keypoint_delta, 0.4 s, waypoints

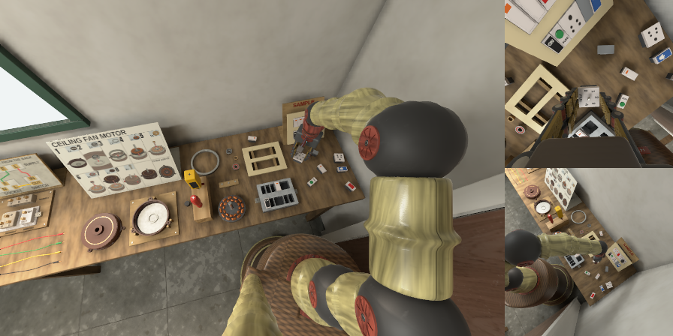R 219 796 435, 1 100 0, 87 -1 -48, 43. Camera 915, 0 91 42, 100 0 0

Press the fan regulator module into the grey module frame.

R481489464502501465498501538
